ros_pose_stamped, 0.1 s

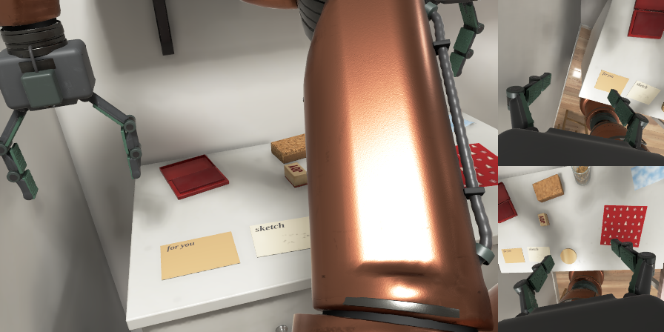R 622 -86 1079, 16 10 -98, 17 -98 -7, 126. L 579 444 1019, 2 0 -100, 4 -100 0, 126. Camera 71 301 1282, 86 -15 -48, -22 -97 -8
right_pose: {position: {x: 0.6216, y: -0.0855, z: 1.0786}, orientation: {x: -0.992, y: -0.083, z: -0.086, w: 0.041}}
right_gripper: {position: 0.1260}
left_pose: {position: {x: 0.5790, y: 0.4444, z: 1.0190}, orientation: {x: -1.000, y: -0.021, z: -0.011, w: 0.000}}
left_gripper: {position: 0.1260}

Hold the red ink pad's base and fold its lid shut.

right_pose: {position: {x: 0.6515, y: -0.0428, z: 1.0342}, orientation: {x: -0.975, y: -0.143, z: -0.150, w: 0.078}}
left_pose: {position: {x: 0.6156, y: 0.4433, z: 0.9626}, orientation: {x: -0.999, y: -0.043, z: -0.024, w: 0.005}}
